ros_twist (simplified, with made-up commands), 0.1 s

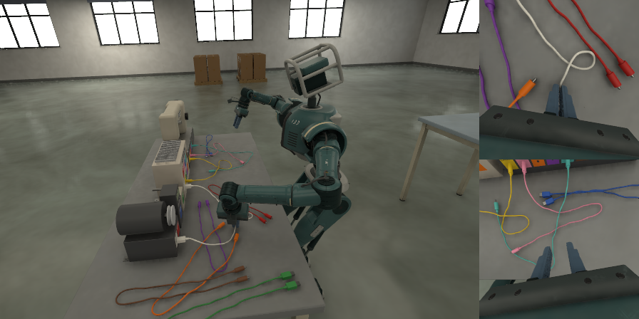R 356 -370 172, 37 7 -93, 17 -99 0, 29. L 433 354 17, -10 -35 -93, -96 26 0, 4. Base. Camera 481 1107 672, -9 -89 -45, -99 11 -3

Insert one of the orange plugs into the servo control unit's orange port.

right_twist: {linear: {x: 0.000, y: 0.000, z: 0.000}, angular: {x: 0.00, y: 0.00, z: 0.00}}
right_gripper: {position: 0.029}
left_twist: {linear: {x: 0.051, y: -0.064, z: 0.088}, angular: {x: 0.00, y: 0.00, z: -0.25}}
left_gripper: {position: 0.006}
cmd_vel: {linear: {x: 0.000, y: 0.000}, angular: {z: 0.00}}
